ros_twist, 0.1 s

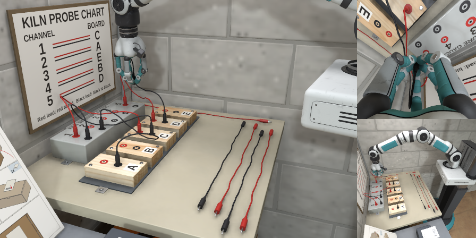R 768 -5 157, 4 -11 -99, 100 8 3, 5, tips 0 -12 146, 13 -4 143, 6 9 145, -5 7 143, -9 -4 145. Base. Camera 34 858 468, 50 -78 -38, -84 -54 0

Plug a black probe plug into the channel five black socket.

twist: {linear: {x: 0.009, y: -0.004, z: -0.130}, angular: {x: -0.02, y: 0.00, z: 0.03}}
gripper: {position: 0.000}
thumb: {thumb_x: 0.000, thumb_y: 0.000, thumb_z: 0.000}
index: {index_x: 0.000, index_y: 0.000, index_z: 0.000}
middle: {middle_x: 0.000, middle_y: 0.000, middle_z: 0.000}
ring: {ring_x: 0.009, ring_y: -0.008, ring_z: -0.009}
little: {little_x: 0.000, little_y: -0.006, little_z: -0.014}
cmd_vel: {linear: {x: 0.000, y: 0.000}, angular: {z: 0.00}}
